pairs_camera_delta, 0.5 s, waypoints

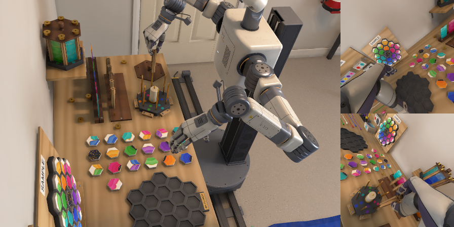R -68 -266 1496, -10 67 74, -74 45 -51, 5, tips 15 33 124, 15 62 125, 6 45 62, -10 42 56, -22 42 51. L 63 93 1129, -11 66 74, 97 -9 22, 96, tips 15 12 123, 21 -106 124, 4 -106 125, -13 -107 122, -28 -104 102. Base. Camera 1197, 11 -66 -74

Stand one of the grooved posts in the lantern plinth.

R: position x=-8 y=+49 z=+55 grip=-5 thumb thumb_x=+1 thumb_y=+12 thumb_z=-3 index index_x=+2 index_y=-12 index_z=-4 middle middle_x=+0 middle_y=-1 middle_z=+1 ring ring_x=-1 ring_y=+0 ring_z=+1 little little_x=+0 little_y=+0 little_z=+0 | L: position x=+0 y=+0 z=+0 | base forward=+0 left=+0 turn_left=+0.0
